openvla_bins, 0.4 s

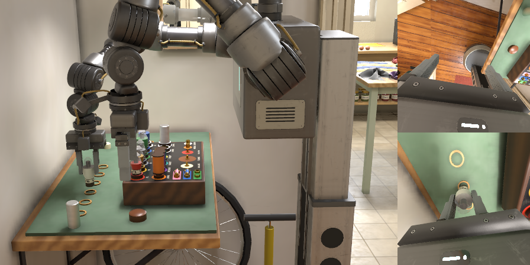R -335 114 1590, 2 96 28, 100 -2 0, 36. L -146 66 1085, 2 96 29, -1 -29 96, 110. Base. Camera 644, -2 -96 -29

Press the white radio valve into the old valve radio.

150 59 142 128 128 128 59 128 128 128 128 128 128 255 128 128 128
